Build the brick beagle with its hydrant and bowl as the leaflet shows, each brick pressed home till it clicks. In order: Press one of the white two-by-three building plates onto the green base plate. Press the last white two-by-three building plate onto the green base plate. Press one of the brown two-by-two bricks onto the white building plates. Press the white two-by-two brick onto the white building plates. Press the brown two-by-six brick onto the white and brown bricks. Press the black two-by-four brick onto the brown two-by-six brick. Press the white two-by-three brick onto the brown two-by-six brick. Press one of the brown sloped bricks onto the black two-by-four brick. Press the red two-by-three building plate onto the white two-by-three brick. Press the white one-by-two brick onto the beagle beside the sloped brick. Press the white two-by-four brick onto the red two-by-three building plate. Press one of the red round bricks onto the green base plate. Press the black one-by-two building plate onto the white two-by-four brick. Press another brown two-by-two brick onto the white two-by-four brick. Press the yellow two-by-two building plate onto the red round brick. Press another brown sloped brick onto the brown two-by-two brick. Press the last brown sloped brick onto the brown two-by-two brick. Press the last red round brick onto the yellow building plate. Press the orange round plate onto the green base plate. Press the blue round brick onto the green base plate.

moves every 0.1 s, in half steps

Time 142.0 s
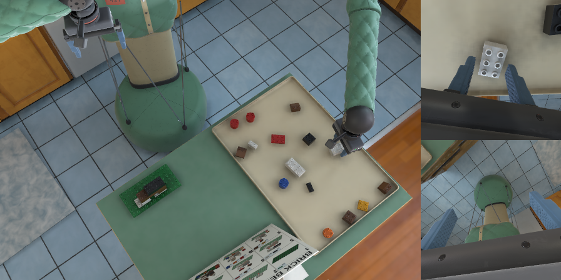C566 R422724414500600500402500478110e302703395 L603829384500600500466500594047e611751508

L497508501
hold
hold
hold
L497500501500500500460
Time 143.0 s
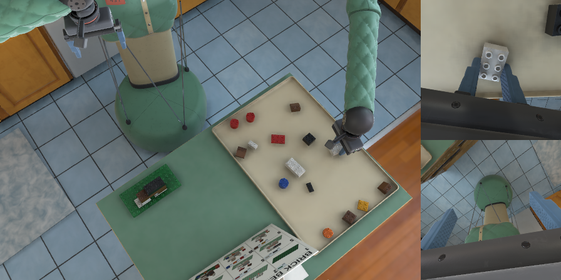C566 R422724414500600500402500478110e302703395 L603831384500600500466500594031e611751508

L497488501
L496466500
L481450498
L456444491500498500500
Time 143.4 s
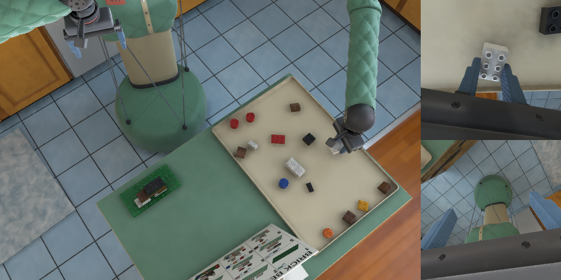C566 R422724414500600500402500478110e302703395 L602824383500600500466500594031e611750508

L430452486e492482468
L408464480500496500500e489484456
L399476476500496500500e487488450
L394484476500496500500e484490442
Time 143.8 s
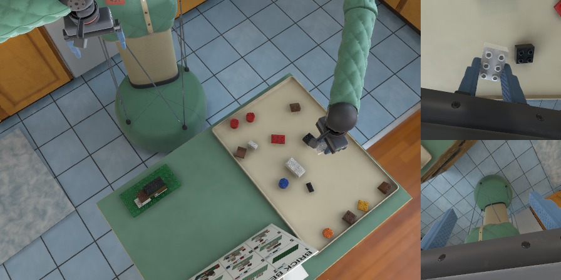C566 R422724414500600500402500478110e302703395 L587817379500600500464500593031e610747502

L394486476500494500500
L392488477
L392490477500496500500
L393488476500494500500e476492432
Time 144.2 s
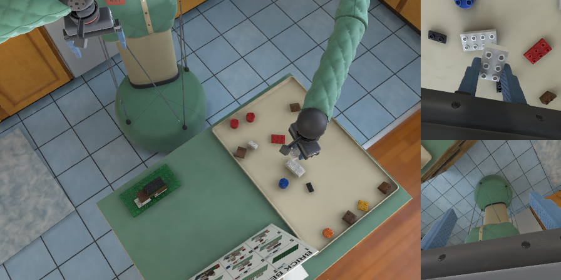C566 R422724414500600500402500478110e303703395 L565814374500600500461500592031e607746491

L392490477500494500500e470488425
L394490476499494502500e467490423
L392490477499496502500e466498425
L393486476500496500500e462492424
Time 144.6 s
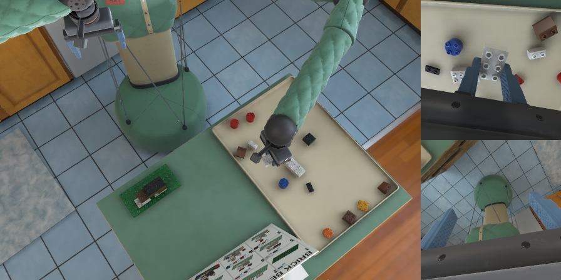C566 R422724414500600500402500478110e303702395 L539812367500600500457500590031e601743477

L394490478500494500500e458492422
L394490478500494500500e456494423
L393490476500494500500e452496421
L394490476500494500500e448494422
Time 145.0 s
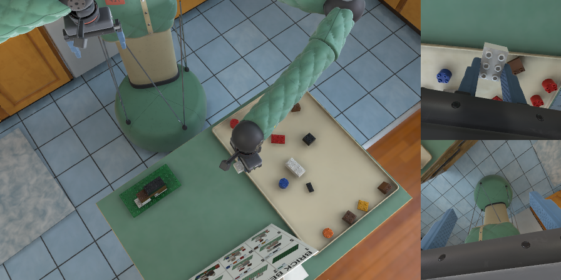C566 R422724414500600500402500478110e303702395 L519810363500600500453500588031e593741462

L394488476499494502500e443494422
L394488476499496502500e439494422
L394490476500496500500e436496423
L395490479500494500500e434498427
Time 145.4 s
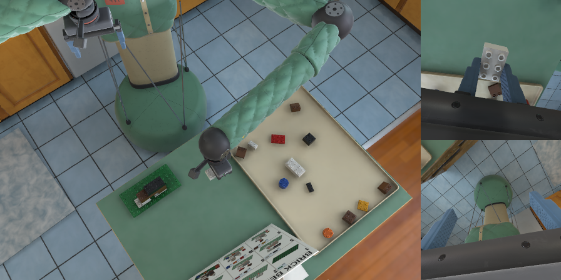C566 R422724414500600500402500478110e303702395 L494807356500600500449500586031e581739447

L394490478500494500500e428496426
L394490476500496500500e426494430
L396490477499496502500e427500434
L394490478497494501500e419498433
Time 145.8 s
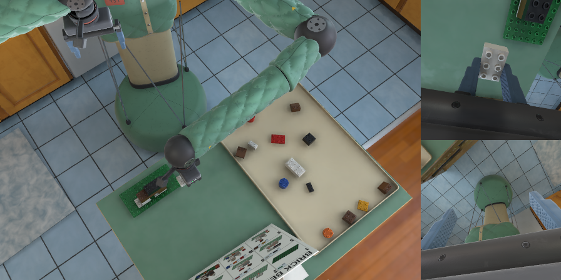C566 R422724414500600500402500478110e303702395 L471805350500600501446500584031e567737432

L396492477e417500436
L396492477500496500500e413500439
L400496479500496500500e415506444
L408502480499496502500e419510450
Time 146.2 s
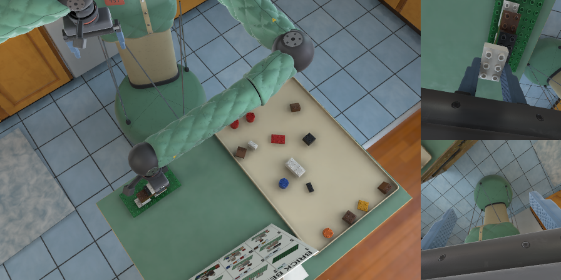C566 R422724414500600500402500478110e303702395 L451803345501600501443500582031e550736420

L422516484e432514461
L445530491
L469536495
L489532500
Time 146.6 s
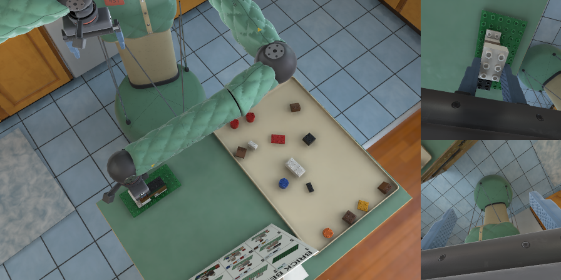C566 R422724414500600500402500478110e303702395 L436808342500600500442500582031e539739414

L499524502
L501514503
L501506503498498499500
hold
